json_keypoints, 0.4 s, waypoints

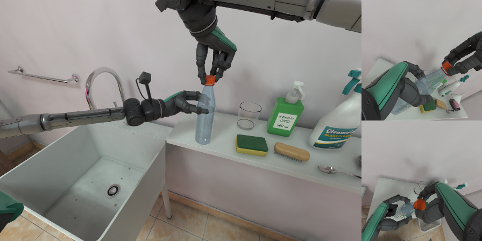R 522 112 1254, 2 2 -100, 87 -49 0, 25, tips 16 27 124, 24 66 125, 6 67 126, -10 42 57, -22 41 51. L 530 119 1162, 16 -97 -16, -99 -16 -1, 47, tips 16 -10 124, 24 -72 125, 7 -73 125, -10 -43 56, -22 -42 51. Camera 103 33 1406, 76 30 -58, 36 -93 -2
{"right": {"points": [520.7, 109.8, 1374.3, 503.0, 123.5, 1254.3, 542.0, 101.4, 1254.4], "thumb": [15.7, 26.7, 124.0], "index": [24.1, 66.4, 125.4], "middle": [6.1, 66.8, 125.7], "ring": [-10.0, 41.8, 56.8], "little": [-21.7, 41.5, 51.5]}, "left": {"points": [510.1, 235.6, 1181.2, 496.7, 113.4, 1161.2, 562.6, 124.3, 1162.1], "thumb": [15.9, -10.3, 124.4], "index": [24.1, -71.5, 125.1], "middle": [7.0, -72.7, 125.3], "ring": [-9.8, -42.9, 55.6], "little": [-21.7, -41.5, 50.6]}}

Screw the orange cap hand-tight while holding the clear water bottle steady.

{"right": {"points": [520.0, 110.1, 1373.4, 509.0, 119.8, 1253.4, 534.5, 104.7, 1253.5], "thumb": [17.1, 41.3, 120.0], "index": [22.1, 57.1, 122.9], "middle": [6.0, 58.2, 122.6], "ring": [-10.2, 43.0, 55.7], "little": [-21.5, 41.9, 51.0]}, "left": {"points": [510.5, 235.8, 1179.2, 504.3, 114.6, 1159.8, 556.3, 123.3, 1160.4], "thumb": [16.7, -41.1, 118.5], "index": [22.1, -58.3, 121.9], "middle": [6.1, -57.5, 119.8], "ring": [-10.0, -42.3, 56.0], "little": [-21.0, -40.7, 52.4]}}
